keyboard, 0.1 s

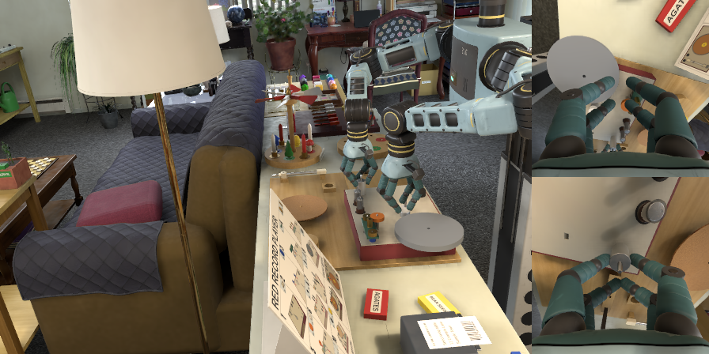R 221 666 1378, 1 100 0, -97 1 -25, 21, tips 19 -19 130, 19 18 130, -19 7 126, -19 -6 126. L 272 593 1073, 1 100 2, -97 1 -25, 14, tips 18 15 131, 19 -15 131, -19 -15 131, -19 14 131. Base. Camera 772, -4 42 91, 100 10 0

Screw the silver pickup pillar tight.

R> d4 s1 e13 x15 L> x1
